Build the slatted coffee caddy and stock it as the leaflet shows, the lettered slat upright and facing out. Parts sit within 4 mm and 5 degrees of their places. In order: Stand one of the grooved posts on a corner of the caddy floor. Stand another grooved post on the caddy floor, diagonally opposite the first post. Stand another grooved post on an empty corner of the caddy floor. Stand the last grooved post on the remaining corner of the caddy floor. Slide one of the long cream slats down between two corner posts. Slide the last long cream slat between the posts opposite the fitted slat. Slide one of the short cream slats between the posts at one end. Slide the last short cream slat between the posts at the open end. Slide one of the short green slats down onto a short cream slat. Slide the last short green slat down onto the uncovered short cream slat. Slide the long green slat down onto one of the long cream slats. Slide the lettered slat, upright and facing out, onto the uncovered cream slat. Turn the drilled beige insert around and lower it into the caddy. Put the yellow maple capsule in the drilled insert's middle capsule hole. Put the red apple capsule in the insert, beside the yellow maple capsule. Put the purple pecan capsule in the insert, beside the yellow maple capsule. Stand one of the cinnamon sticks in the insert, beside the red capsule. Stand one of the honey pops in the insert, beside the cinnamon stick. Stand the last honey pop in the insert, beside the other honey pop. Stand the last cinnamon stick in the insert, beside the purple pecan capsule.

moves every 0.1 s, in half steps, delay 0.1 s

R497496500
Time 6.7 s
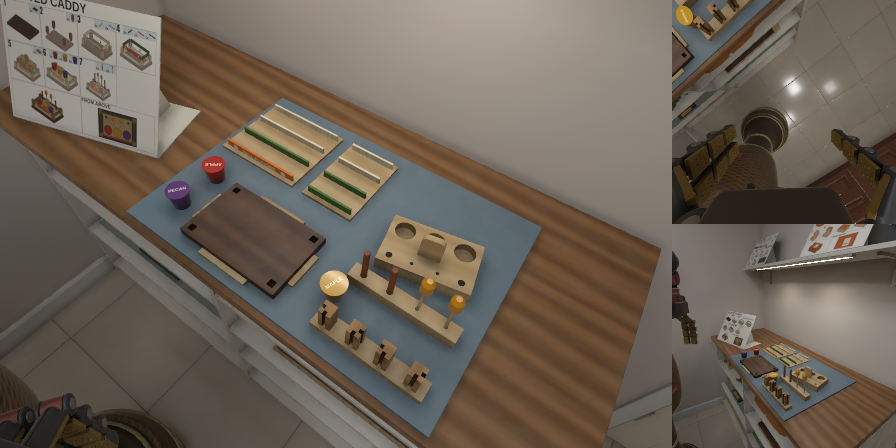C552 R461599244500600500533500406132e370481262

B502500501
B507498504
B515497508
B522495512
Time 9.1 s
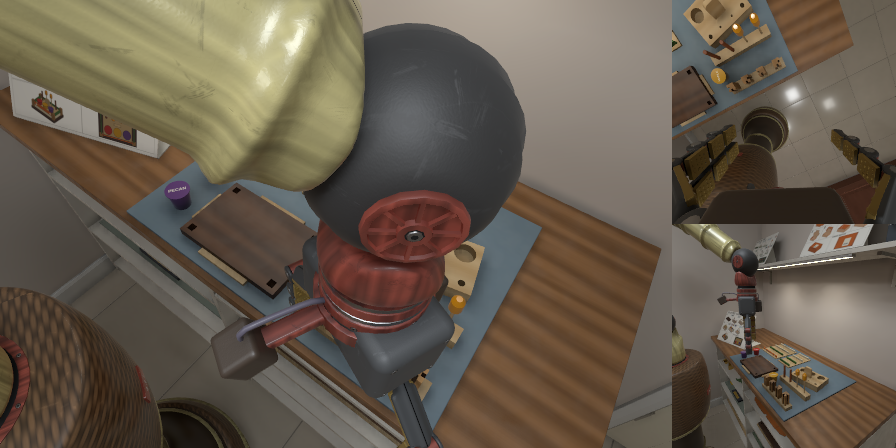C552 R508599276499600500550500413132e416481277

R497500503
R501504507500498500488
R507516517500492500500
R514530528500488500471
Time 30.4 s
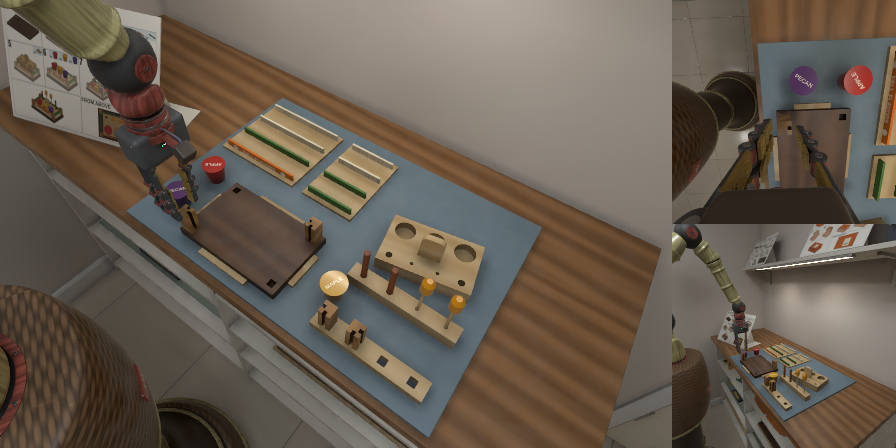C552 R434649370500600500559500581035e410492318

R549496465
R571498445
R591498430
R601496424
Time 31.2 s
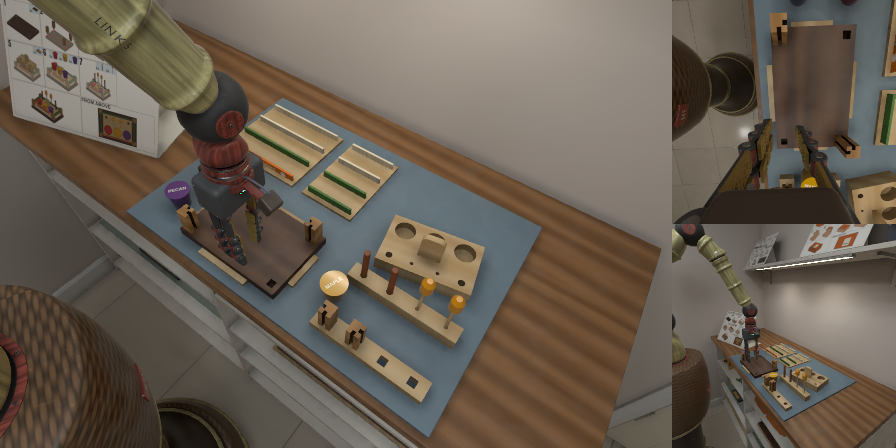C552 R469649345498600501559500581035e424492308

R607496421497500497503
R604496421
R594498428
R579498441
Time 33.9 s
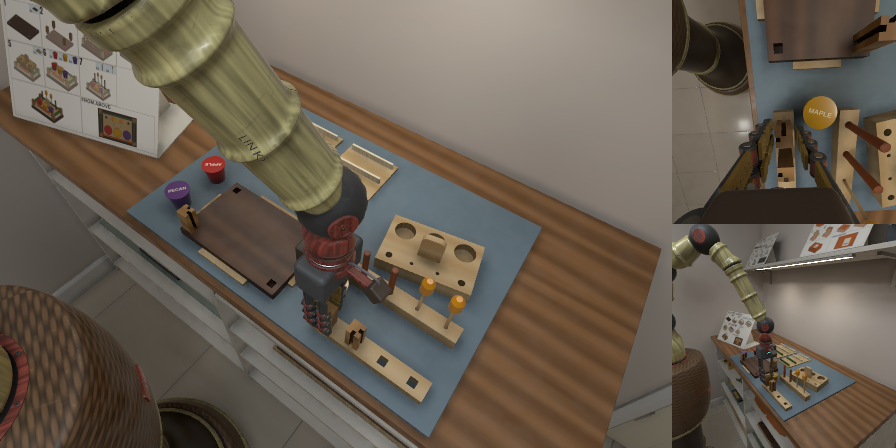C552 R502660322500600500559500580030e448503300

hold
hold
hold
R499496499
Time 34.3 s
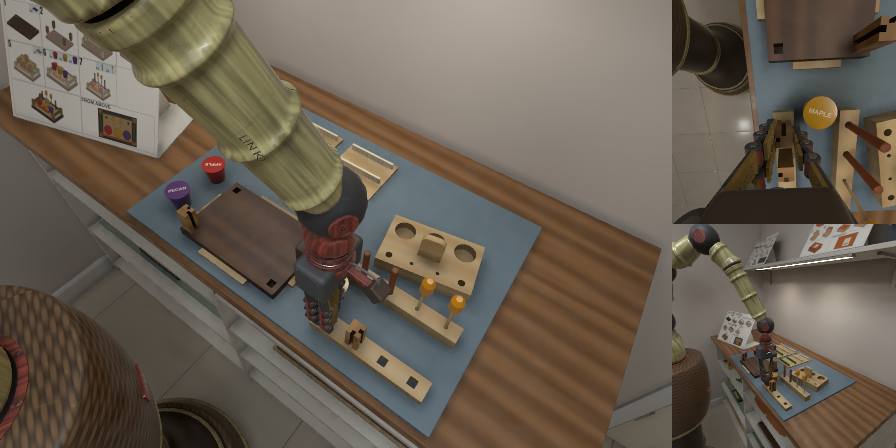C552 R502660322500600500559500580023e448503301

R499488499
R499478499
R499464499
R497458500500502500500
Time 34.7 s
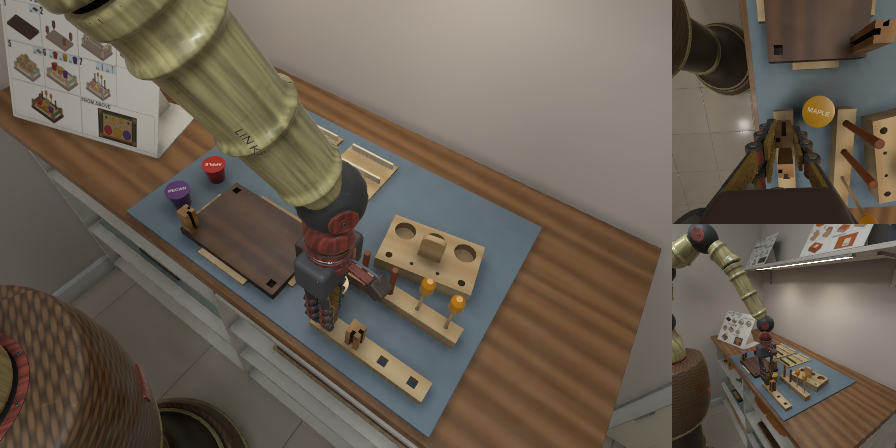C552 R502658322500600500559500580023e447502300

R493470501500508500500
R488488505499518501500
R479496513499534501500
R473498518500546500500
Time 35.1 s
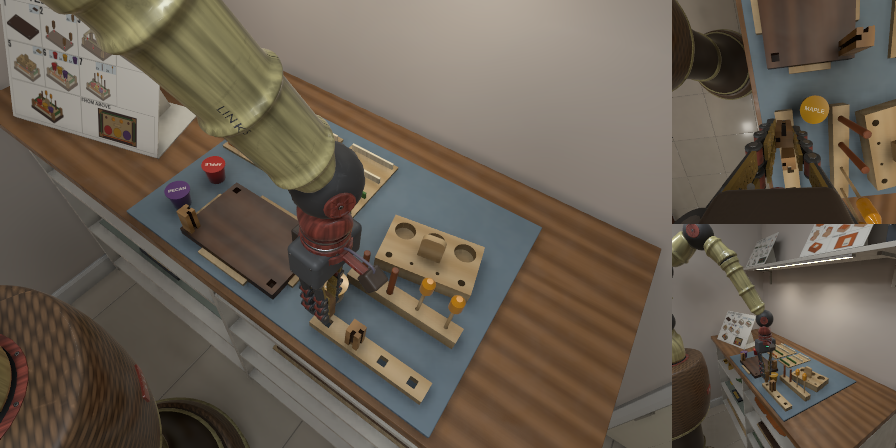C552 R501653323500600500567500574023e443499299

R466498519501554499500
R463496522501558501500
R465496523501558501500
R466498522501558501500
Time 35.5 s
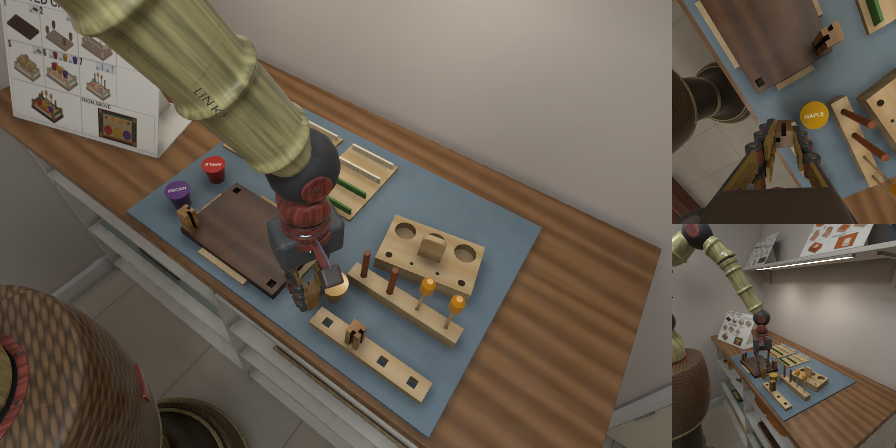C552 R494653328500600500591500541023e440497301

R465498521500560500500
R466496522500560500500
R465496521501560501500
R465498521503560500500
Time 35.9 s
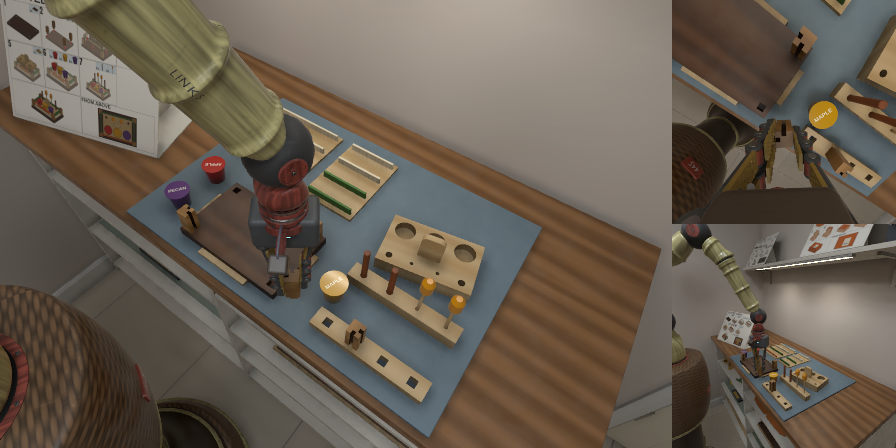C552 R486653333500600499600500497023e436496304

R466498519503558500500
R468498521501556501500
R471496518501550501500
R477496513500542500500
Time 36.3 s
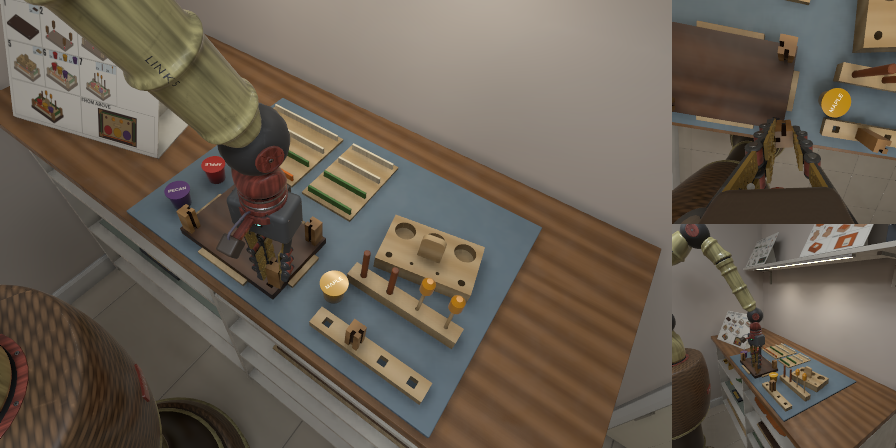C552 R479653338500600500590500456023e432496306

R484498506500526500500
R493500501501512501500
R499502499
hold
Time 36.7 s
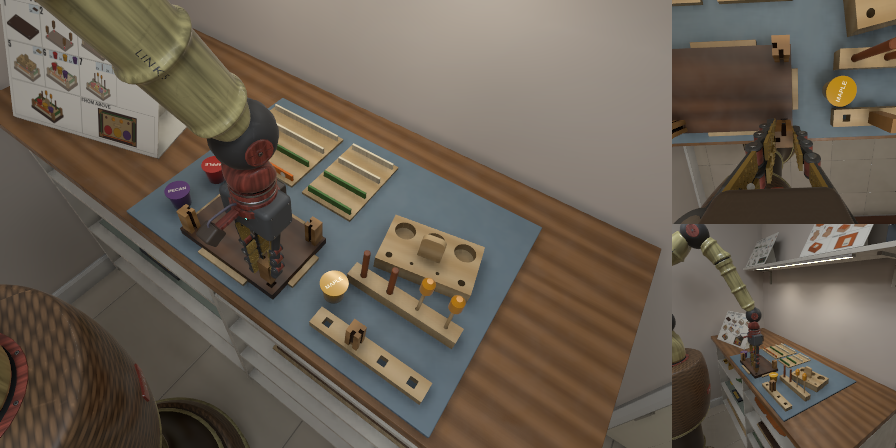C552 R477653340500600500581500441023e431495307

hold
hold
hold
R497504497500502500500
R497512497
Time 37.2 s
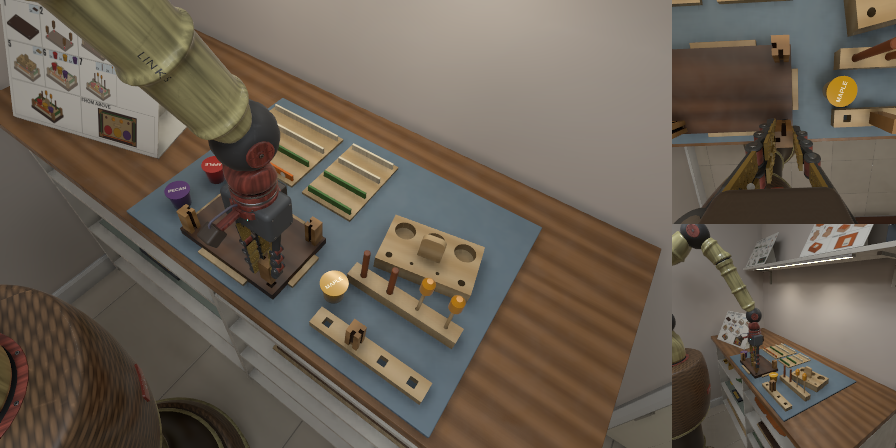C552 R477654340500600500581500441023e431496307

R499512496
R500508497
R500508497
R499512499
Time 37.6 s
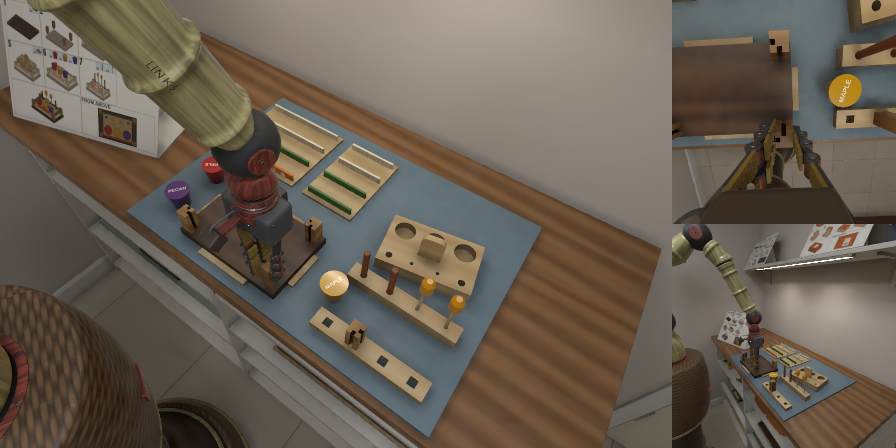C552 R477657340499600500580500441023e433497308

R499514499
R497514497
R497508497501500499500
hold
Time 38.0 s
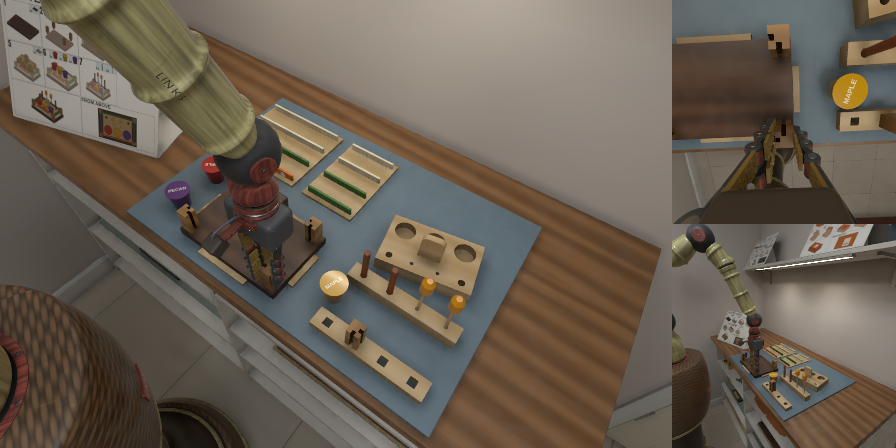C552 R476660340499600500580500441023e435499310

hold
R500500497500500500512
hold
hold
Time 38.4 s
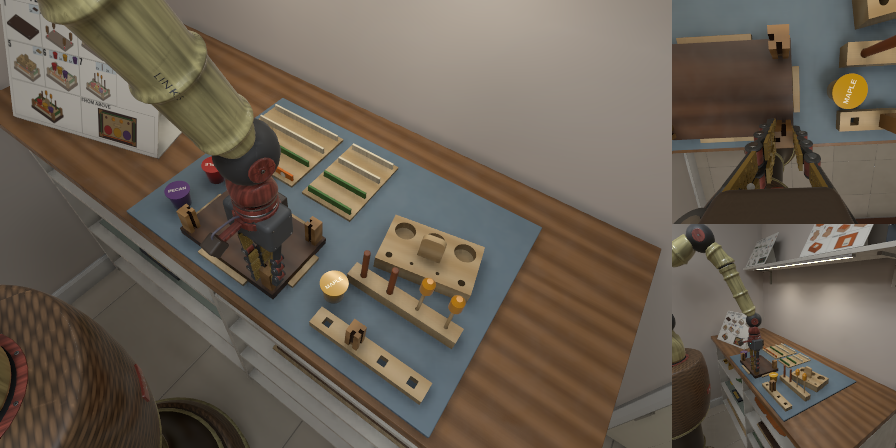C552 R476660340500600500580500441023e435499310

hold
hold
hold
R497496497
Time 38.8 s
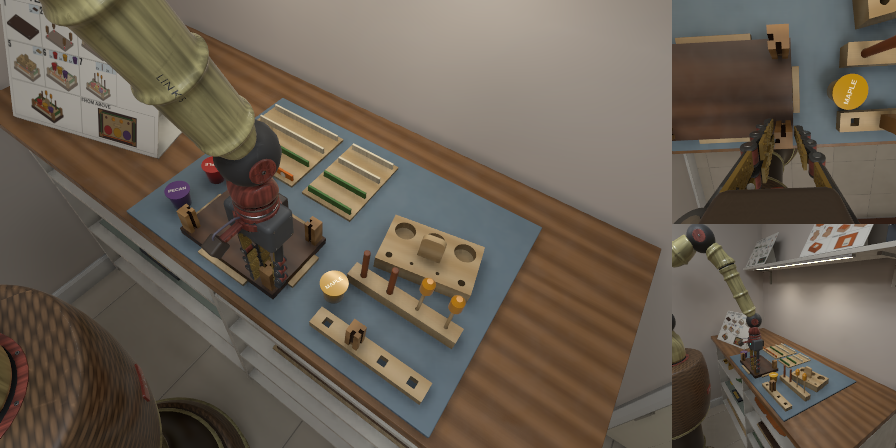C552 R477660340500600500580500441035e435499310

hold
hold
R500488497
R500476497
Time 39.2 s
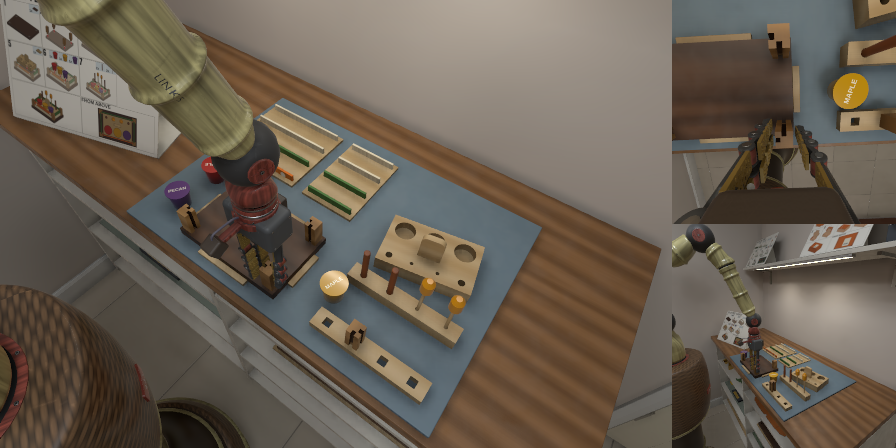C552 R476660340500600500580500441035e435499310

R500456497
R499442496
R503448495
R509466489
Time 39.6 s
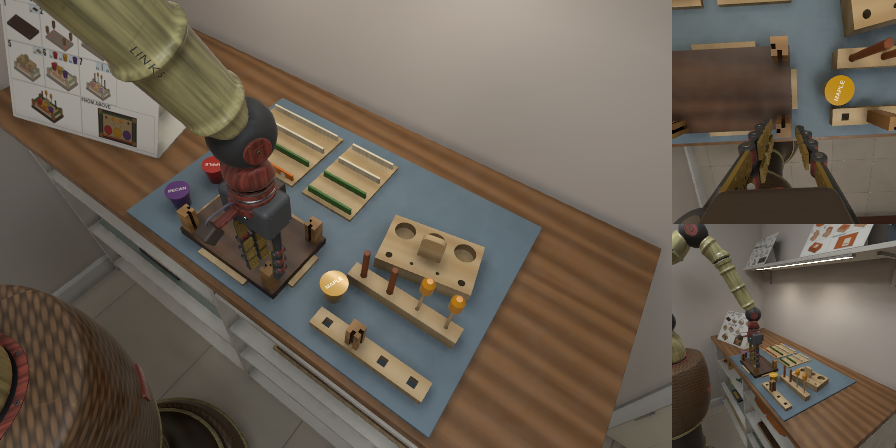C552 R477651340500600500580500441035e430495306

R531484475
R555494462
R577498445
R592498432500500500503
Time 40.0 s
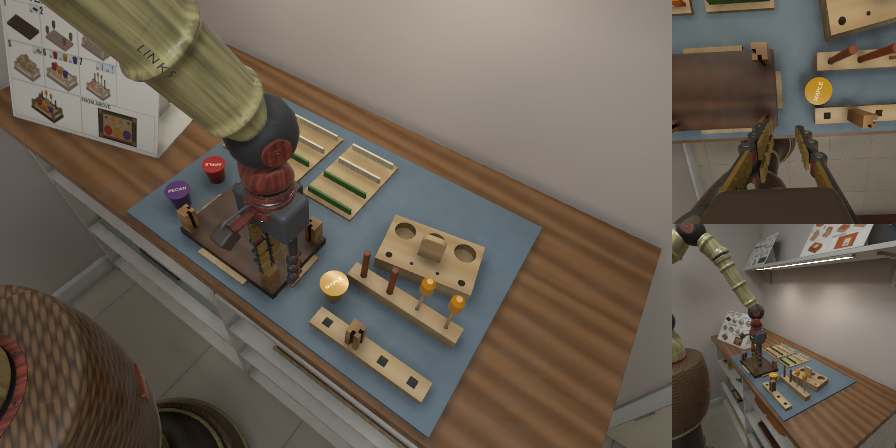C552 R485648334500600500580501441035e431493303

R599498425
R596498428
R582496438
R564496451497498497500
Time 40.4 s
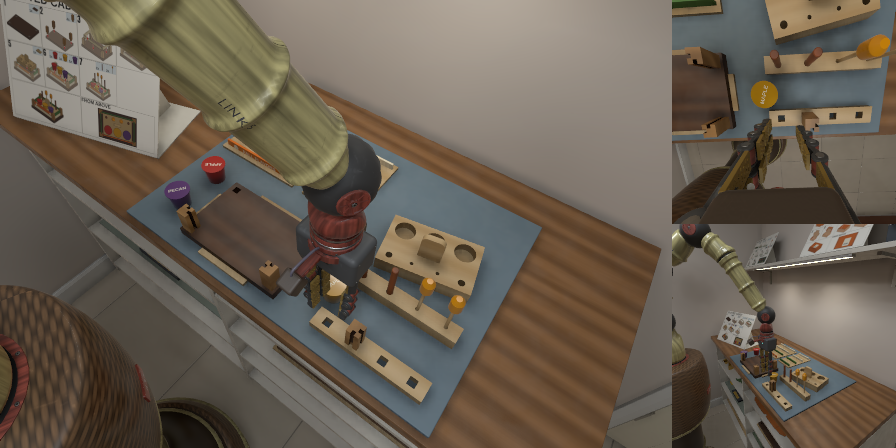C552 R506648319499600501580502441038e442497297

R539500471
R516504485
R504502496
hold
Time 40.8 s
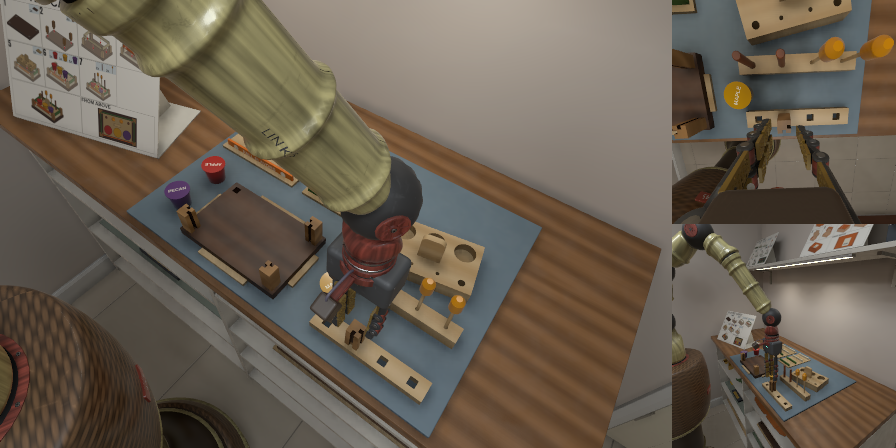C552 R514649313499600500581501441038e448499294

R497498500
hold
R499500499
R499508499
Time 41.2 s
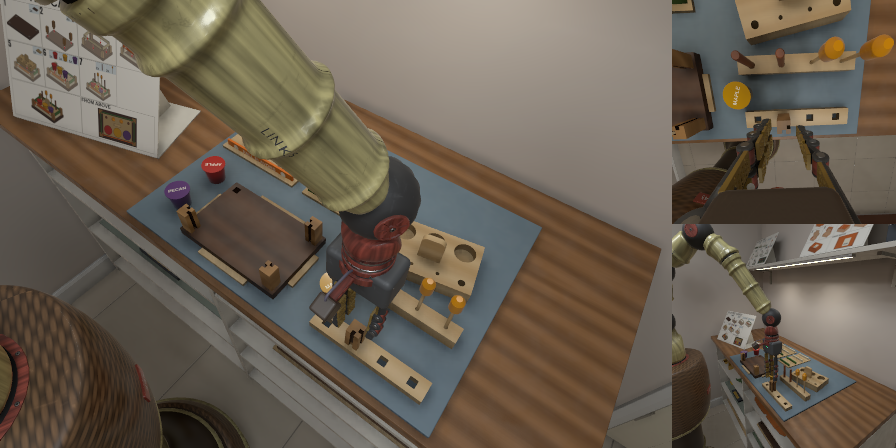C552 R514649314500600500581500441038e448500294

R497518500
R497534500
R497544500
R499540499
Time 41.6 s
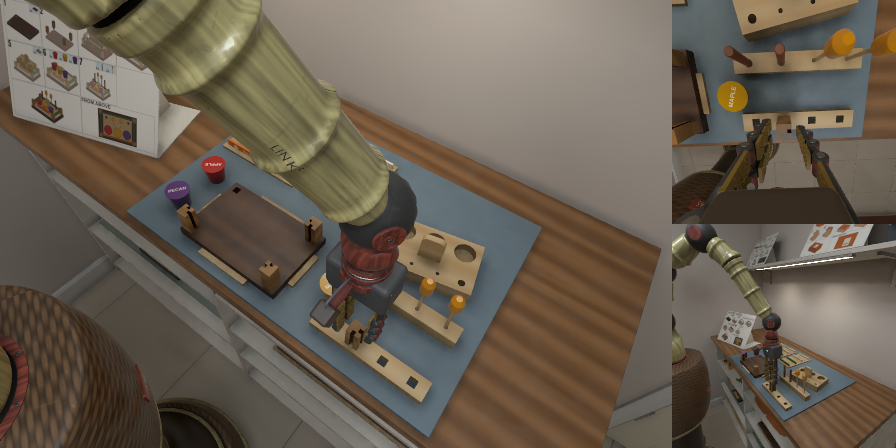C552 R513655314500600500581500441038e450502295

R500526500500500500474
R499510499
hold
hold
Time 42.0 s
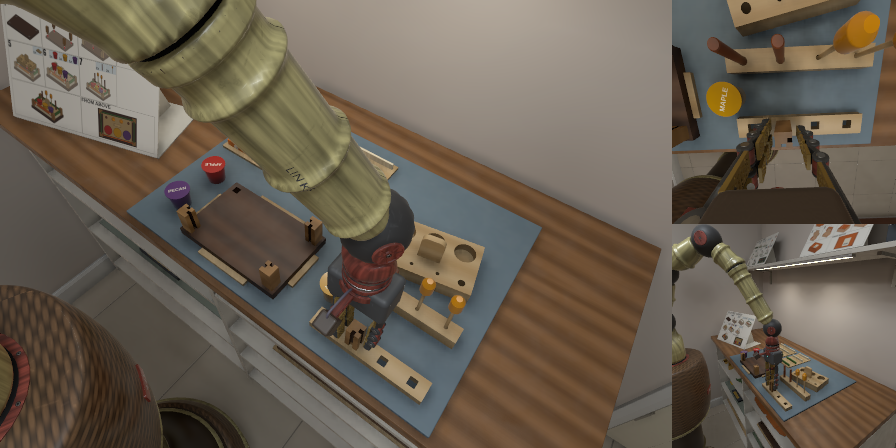C552 R514660314499600500581500441038e454506296

hold
hold
hold
hold
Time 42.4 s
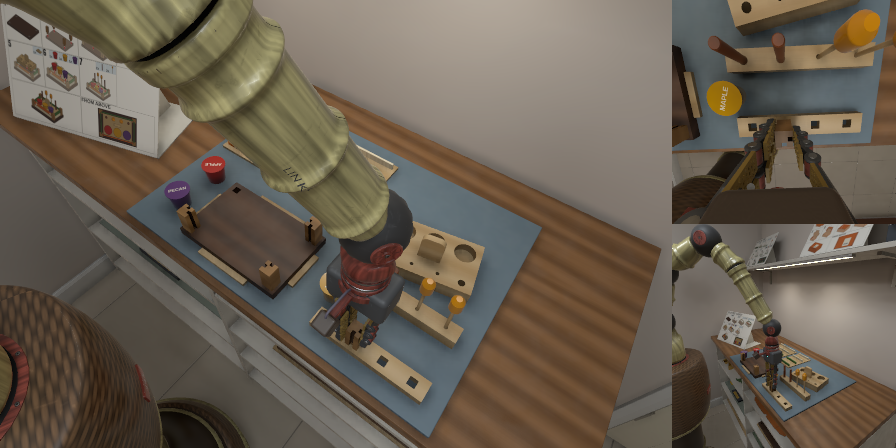C552 R514660314500600500581500441024e454506296

hold
hold
hold
R499490499
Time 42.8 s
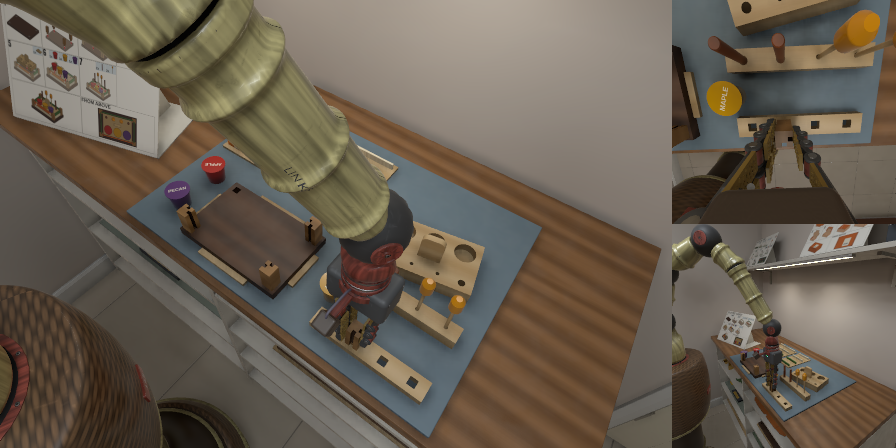C552 R514660314500600500581500441023e454506296

R499480499
R497456500
R496438501
R491438511
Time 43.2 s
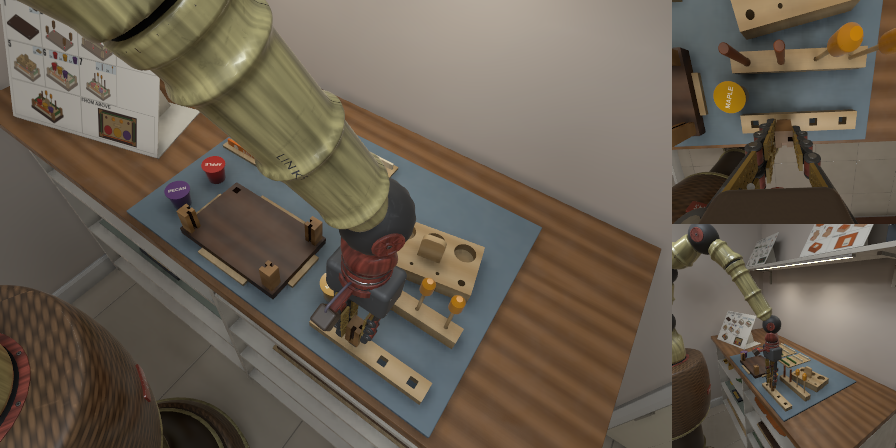C552 R514654314500600500581500441023e452503296

R479454524
R462474547
R449488569
R435496584
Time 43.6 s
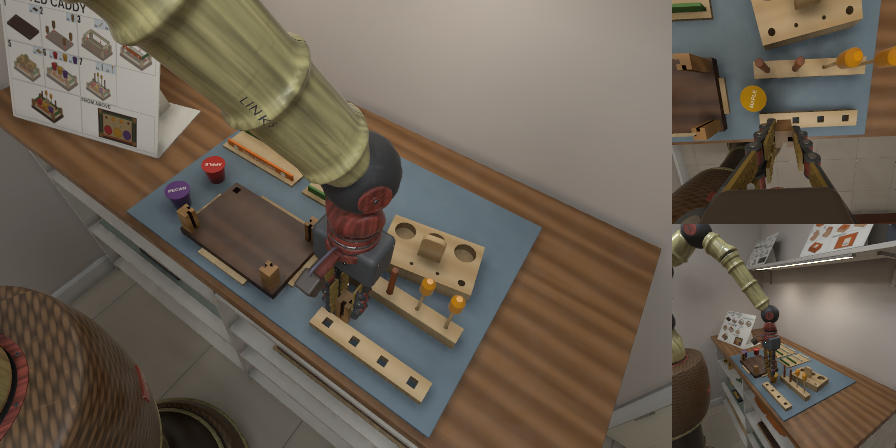C552 R508646321500600500581500441023e444498297

R427498592
R423498597
R423496597
R425496596
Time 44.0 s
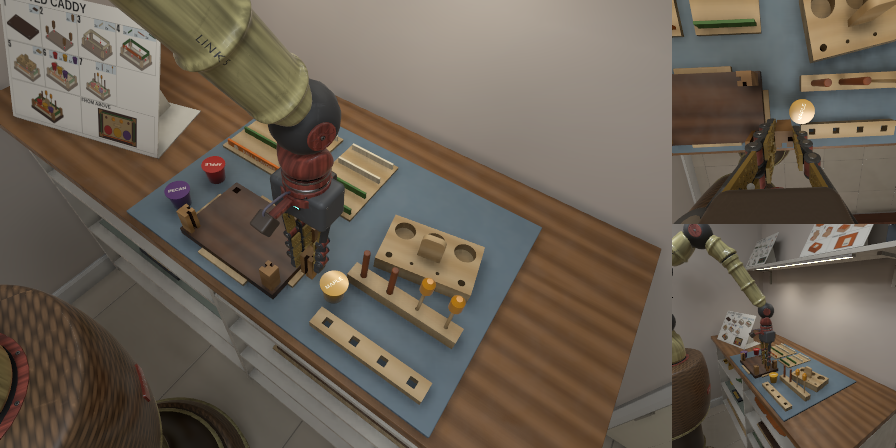C552 R493646342500600499581499441023e436496305

R425496596
R425498596
R426496598
R425496599
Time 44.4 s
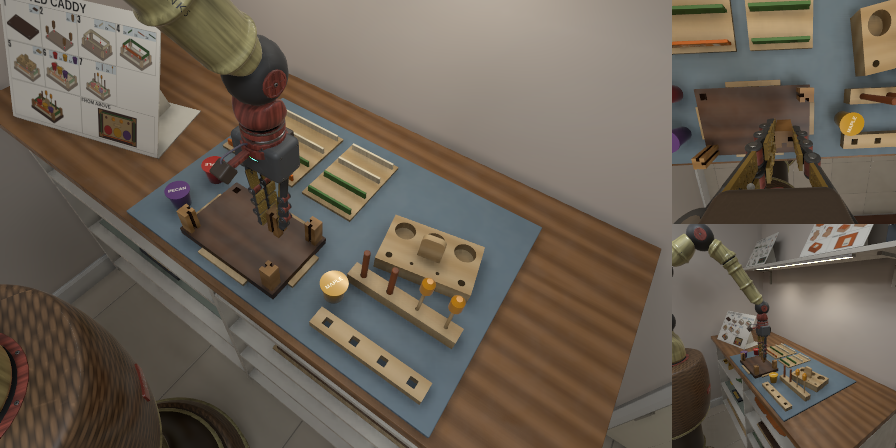C552 R477646363500600498581499441023e429496315

R423496597
R426500595
R430506589
R442520576
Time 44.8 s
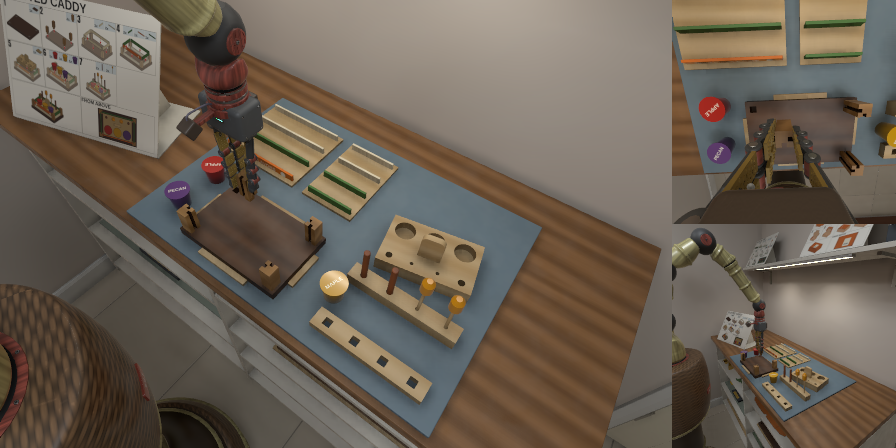C552 R461647384500600499581499441023e423498325

R457530557
R474526534504502502500
R488516516
R496506501
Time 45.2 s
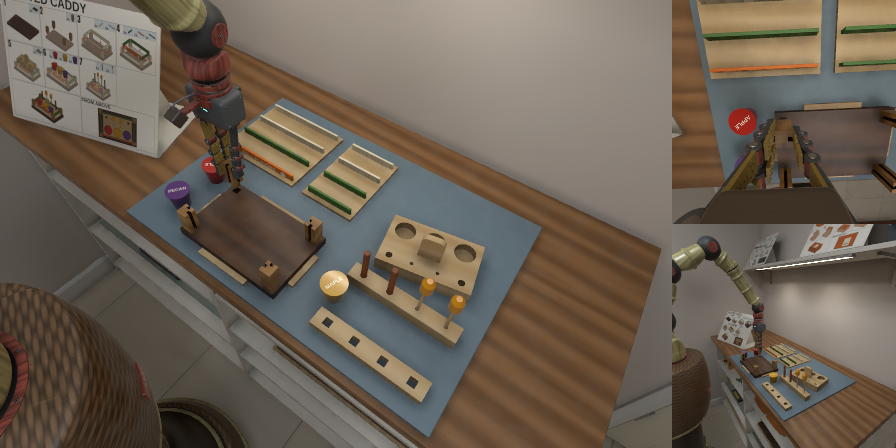C552 R453653396500600499580500441023e420503334

R499500496
R500498497500500500500
hold
hold
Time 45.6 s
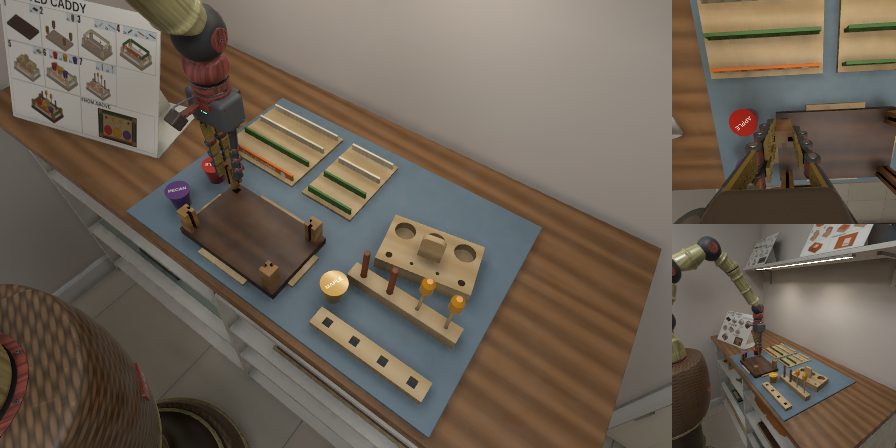C552 R452654396500600500580500441023e420504335

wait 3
R499496496
R499496496
hold
hold
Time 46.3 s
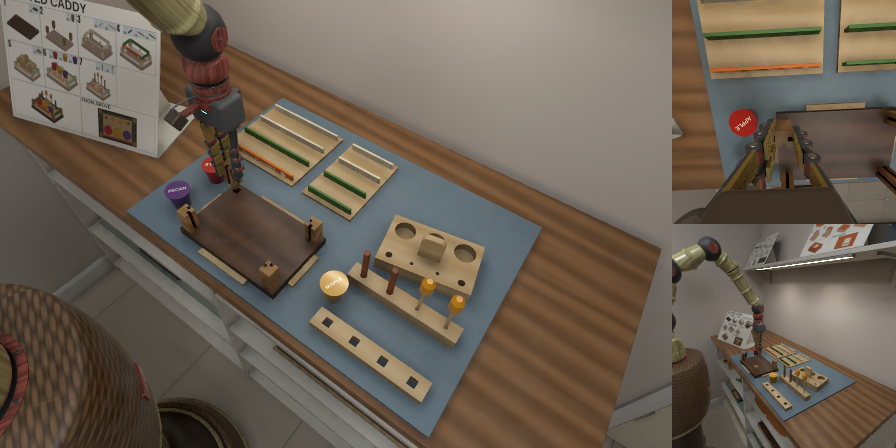C552 R452654396500600500580500441023e420504335

R500504494
R500512494
R499512496
R500508497
R500508497
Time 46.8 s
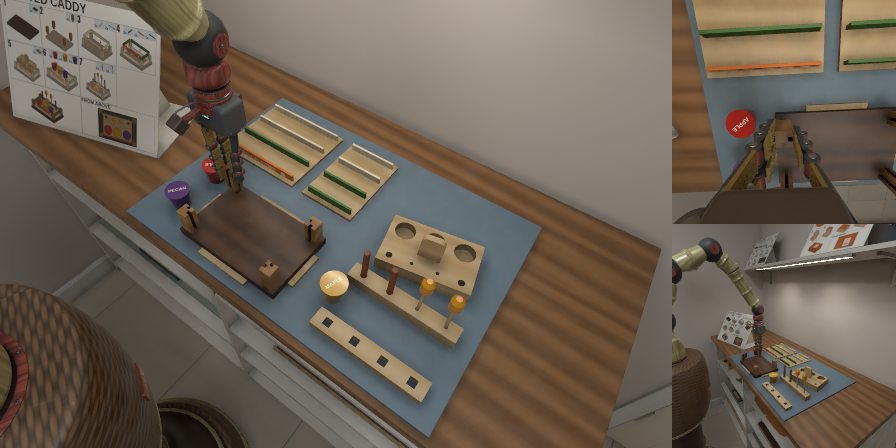C552 R453656395500600500580500441023e421505336

R499512496
R497514497
R499512499
hold
